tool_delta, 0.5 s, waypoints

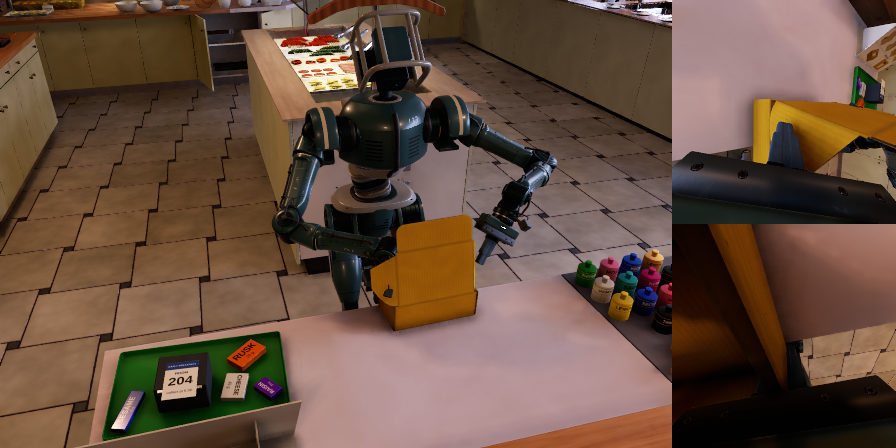R 109 1011 1307, -8 96 26, -96 -1 -27, 9. L 390 874 1298, -48 76 -43, -84 -55 -3, 0. Base. Camera 1790, -1 50 87, 100 2 0

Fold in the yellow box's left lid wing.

R500500504500497502491 L499542527513530520500
